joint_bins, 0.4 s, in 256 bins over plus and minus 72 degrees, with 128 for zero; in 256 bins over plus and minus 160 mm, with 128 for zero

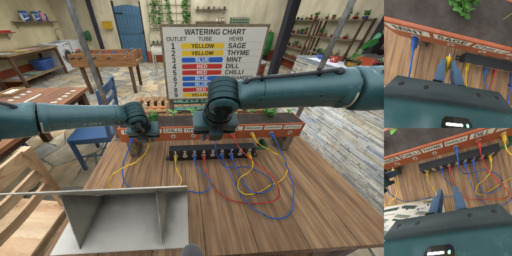R joints 109 27 -103 109 76 -75 82, 499 -57 274, 48 3 -88, 5 -100 0, 24. L joints 98 34 -112 88 -112 58 -113, 613 179 169, 50 3 -87, 4 -100 -1, 13. Torso joints 484. Base. Head 0 35. Camera 117 0 579, 82 0 -58, 0 -100 0

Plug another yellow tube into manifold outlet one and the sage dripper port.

128 128 128 128 128 128 128 57 123 125 127 120 127 123 126 1 128 128 128 128 128 128
